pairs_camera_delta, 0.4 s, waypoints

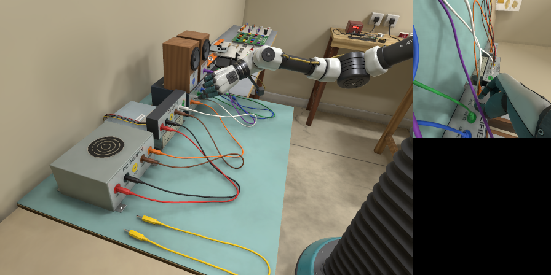R -15 -148 882, -83 28 48, -32 48 -82, 2, tips 18 35 124, 16 57 125, 7 45 63, -10 43 56, -22 42 51. Base. Camera 464, 6 -81 -59

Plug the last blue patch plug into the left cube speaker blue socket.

position x=+30 y=-41 z=-18 rotation rx=-0.2 ry=+8.6 rz=+6.1 grip=+6 thumb thumb_x=-2 thumb_y=-4 thumb_z=+0 index index_x=-1 index_y=+5 index_z=+0 middle middle_x=+0 middle_y=-2 middle_z=+8 ring ring_x=+0 ring_y=-2 ring_z=+8 little little_x=+1 little_y=-3 little_z=+6 | base forward=-1 left=+0 turn_left=+0.0
